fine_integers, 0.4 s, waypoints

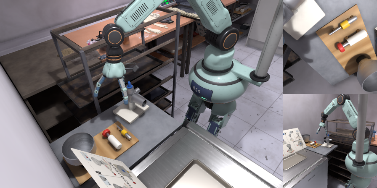R 568 -108 202, 19 9 -98, 84 50 21, 142, tips 0 -81 147, 70 41 146, -71 41 147. Base. Camera 850 489 743, -44 -62 -65, -78 62 -6
56768,-10808,20243,14839,26110,2609,14210,0,-8137,14678,7047,4085,14647,-7113,4132,14650,0,0,0

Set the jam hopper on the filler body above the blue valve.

62602,-8357,19481,23437,18712,3726,14210,0,-8183,14697,7056,4100,14657,-7100,4136,14659,-53,1,1
